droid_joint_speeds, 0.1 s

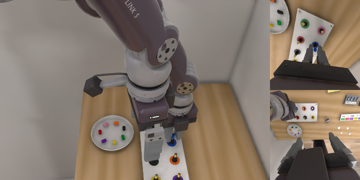R joints -27 27 31 91 0 31 27, 414 -10 258, 0 0 -100, 0 -100 0, 94. L joints -11 78 13 60 0 29 -79, 530 102 55, 0 0 -100, 100 1 0, 18. Torso joints 878. Camera 318 -321 718, 16 67 -72, 97 -23 0

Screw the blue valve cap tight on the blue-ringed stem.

[0.00, 0.00, 0.00, 0.00, 0.00, 0.00, 0.00, 0.00, 0.00, -0.01, 0.02, -0.02, -0.01, 0.00, 2.06, 0.81, 0.000]
